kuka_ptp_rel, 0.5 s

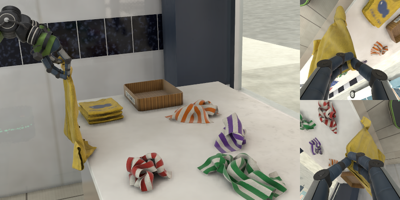R joints -12 -25 142 -27 -59 -135, 432 -189 352, 44 10 -89, -82 45 -35, 0, tips 0 -5 146, 12 3 147, -12 6 147. L joints -40 -16 135 -50 -81 -104, 431 73 351, 47 -13 -87, 73 62 30, 0, tips 0 6 145, 12 -1 147, -12 -6 147. Torso joints 841. Base. Camera 346 -1485 644, 27 91 -30, 95 -30 -5

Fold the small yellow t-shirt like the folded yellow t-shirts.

; hold
